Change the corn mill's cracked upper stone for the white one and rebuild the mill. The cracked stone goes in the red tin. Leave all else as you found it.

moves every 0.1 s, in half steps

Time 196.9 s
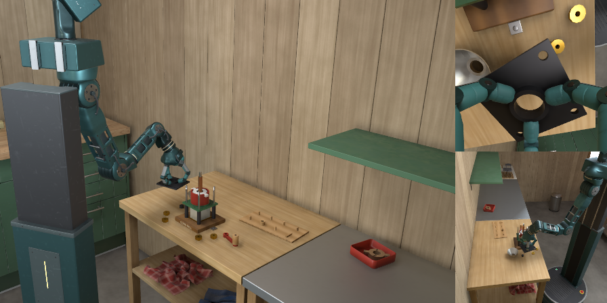C519 R447692718500600500400500502038t500471637i522513636m476514636e397658665

R555404472500518500500
R556406471500518500500
R560412469500518500500
R566416465500518500500
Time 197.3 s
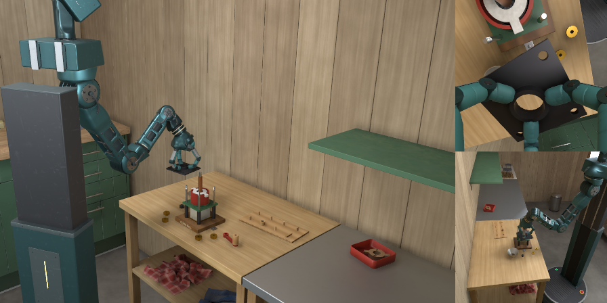C519 R459673712500600500401500515038t500471637i522513636m476514636e407652671

R572424460498516499500
R576434458497514500500
R573448459499512502500
R565462460500508500500
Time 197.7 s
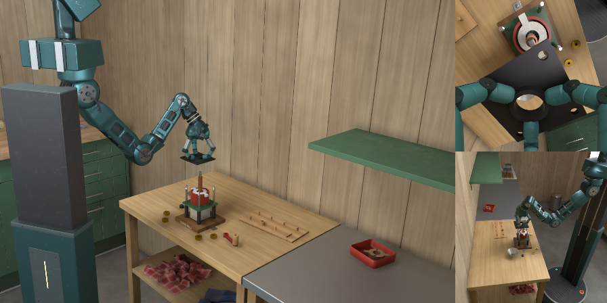C519 R475660703500600500403500525038t500471637i522513636m476514636e420644674

R550478466501506498500
R535486474
R517492488
hold
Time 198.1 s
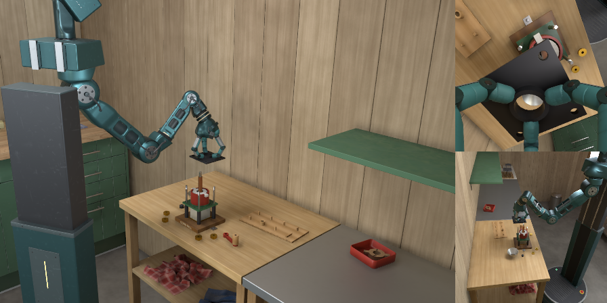C519 R483657698500600500404500528038t500471637i522513636m476514636e426641672

R499498502498500499500
hold
hold
R493506489t500508495i490494494
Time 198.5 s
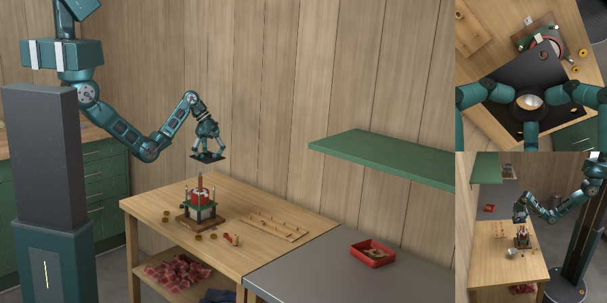C519 R483657698500600500404500528038t500471637i522513636m476514636e426641672

R483518479500502500500
R476528469
R473534463500504500500
R476530466
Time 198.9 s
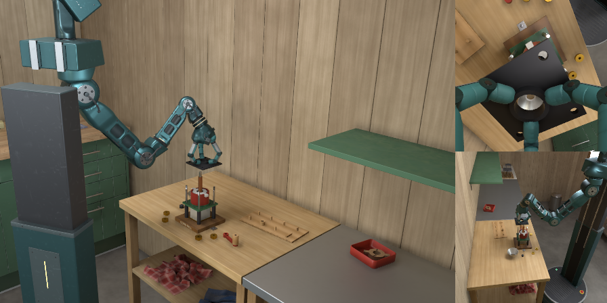C519 R479663692500600500404500530038t500471636i522513636m476514636e421647667

R480526474
R490536487
R495552496
R500556500
